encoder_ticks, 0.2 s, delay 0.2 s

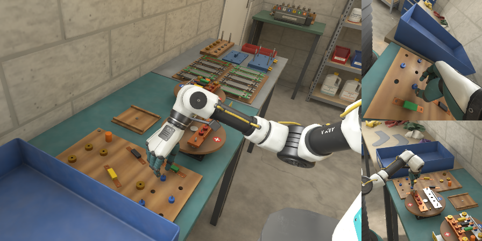R joints 7 41 109 73 -87 -50, 407 -302 39, 0 0 -100, 39 92 0, 12, tips 15 28 124, 15 66 125, 6 43 74, -9 40 66, -22 39 59. Torso joints 396. Base. Camera 252 235 598, 19 -81 -56, -95 -30 12
2124,2512,3289,2878,1060,1483,12,15,28,124,15,66,125,6,43,74,-9,40,66,-22,39,59,396,0,0,2048

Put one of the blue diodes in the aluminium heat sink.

2110,2494,3269,2860,1072,1455,11,15,27,124,15,66,125,6,43,74,-9,40,65,-21,40,58,396,0,0,2048
